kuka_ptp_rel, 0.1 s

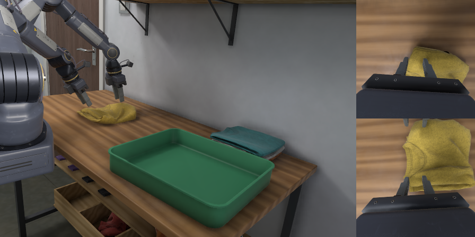R joints -86 82 -47 81 26 32 40, 429 234 56, 50 4 -87, 9 -100 0, 35. L joints 3 47 0 84 -33 39 16, 595 236 58, 22 2 -97, -5 -100 -3, 39. Torso joints 507. Base. Camera -84 -913 392, 65 70 -30, 75 -66 8

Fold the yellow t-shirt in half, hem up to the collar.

R: PTP_REL {A1 0.04, A2 0.34, A3 0.21, A4 0.18, A5 0.14, A6 -0.50, A7 0.05}
L: PTP_REL {A1 0.55, A2 0.56, A3 0.57, A4 0.00, A5 -0.99, A6 -0.36, A7 0.71}
